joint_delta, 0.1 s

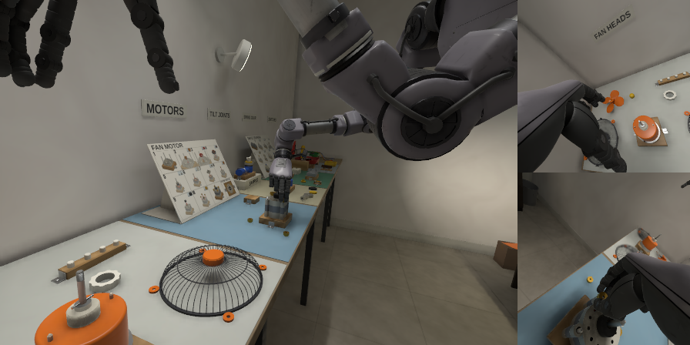R joints -13 53 98 88 -74 -81, 330 -432 105, -1 -1 -100, 17 99 -1, 11, tips 17 35 124, 22 60 124, 5 62 125, -11 40 60, -27 38 55. L joints 40 -20 98 -20 -101 -3, 602 157 394, 0 0 -100, -100 0 0, 96, tips 15 12 123, 26 -105 124, 5 -106 125, -16 -106 122, -40 -102 103. Torso joints 605. Base. Camera 468 399 360, -5 -98 -20, -100 4 5

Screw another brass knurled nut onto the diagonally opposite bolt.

R367572581477771754489t500511496i500496499m500492497r500501497l500501498 L500500499499501500500 B500500500
